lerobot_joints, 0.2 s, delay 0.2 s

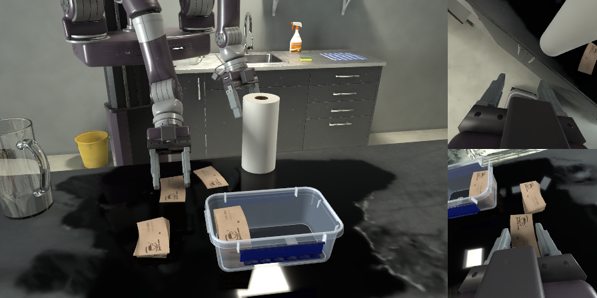R joints -12 58 30 72 49 -33 -20, 625 -162 54, 69 -27 -67, -37 -93 0, 55. L joints -7 28 37 115 14 -26 0, 424 171 99, 43 6 -90, 14 -99 0, 71. Torso joints 879. Camera 1259 -400 445, -78 46 -42, 50 86 0
{"right_j1.pos": -12.1, "right_j2.pos": 58.1, "right_j3.pos": 30.5, "right_j4.pos": 71.6, "right_j5.pos": 49.4, "right_j6.pos": -32.8, "right_j7.pos": -19.9, "right_grip.pos": 59, "left_j1.pos": -6.7, "left_j2.pos": 28.1, "left_j3.pos": 36.7, "left_j4.pos": 115.2, "left_j5.pos": 14.4, "left_j6.pos": -25.8, "left_j7.pos": 0.4, "left_grip.pos": 75, "t1.pos": 878.8}

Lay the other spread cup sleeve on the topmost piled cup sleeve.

{"right_j1.pos": -2.6, "right_j2.pos": 67.7, "right_j3.pos": 21.3, "right_j4.pos": 60.2, "right_j5.pos": 46.2, "right_j6.pos": -21.7, "right_j7.pos": -30.1, "right_grip.pos": 56, "left_j1.pos": -6.7, "left_j2.pos": 28.1, "left_j3.pos": 36.7, "left_j4.pos": 115.2, "left_j5.pos": 14.5, "left_j6.pos": -25.8, "left_j7.pos": 0.4, "left_grip.pos": 75, "t1.pos": 878.8}
